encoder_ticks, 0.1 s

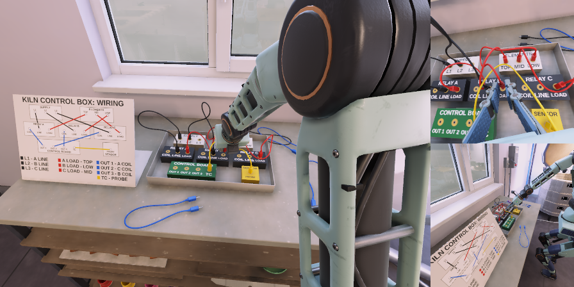R joints -20 20 -4 117 -18 6 23, 599 155 86, 59 12 -80, 20 -98 1, 15. Torso joints 242. Base. Camera 5 142 589, 77 6 -63, 8 -100 0
1821,2280,2005,3374,1840,2122,2304,15,242,0,0,2048

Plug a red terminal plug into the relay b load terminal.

1821,2284,2004,3378,1841,2107,2306,0,242,0,0,2048
